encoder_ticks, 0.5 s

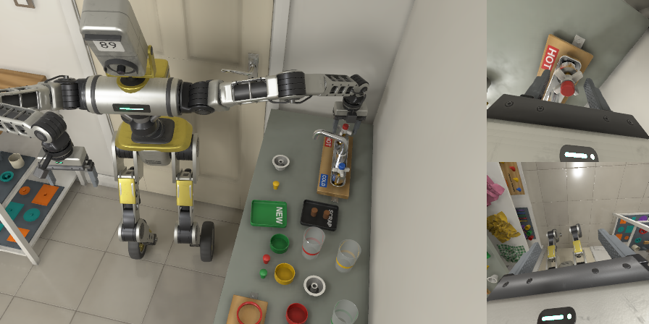R joints 120 34 -93 102 -62 98 -110, 388 -111 258, 0 0 -100, 0 -100 0, 110. L joints 150 62 74 65 48 68 -122, -28 732 90, 0 0 -100, -1 100 0, 66. Torso joints 385. Camera 1116 371 1190, -66 -1 -75, -3 100 2
3416,2432,989,3212,1338,3163,795,110,3757,2759,2894,2786,2593,2821,660,66,385

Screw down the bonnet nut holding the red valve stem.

3416,2432,989,3212,1338,3163,795,110,3779,2613,2799,2923,2585,2887,591,66,385
